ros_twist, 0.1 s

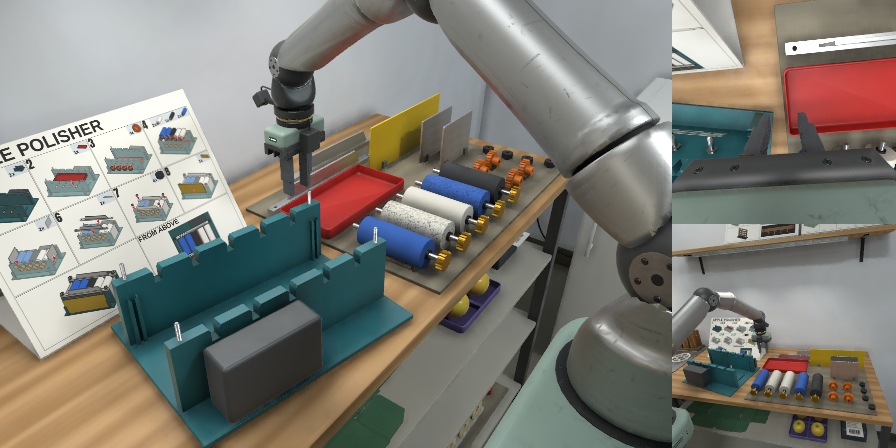R 665 -179 931, 0 0 -100, -1 -100 0, 35. Base. Camera 36 516 1408, 52 -68 -52, -79 -61 0

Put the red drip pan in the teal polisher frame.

twist: {linear: {x: -0.017, y: -0.011, z: -0.131}, angular: {x: 0.00, y: 0.00, z: 0.00}}
gripper: {position: 0.035}
cmd_vel: {linear: {x: 0.000, y: 0.000}, angular: {z: 0.00}}
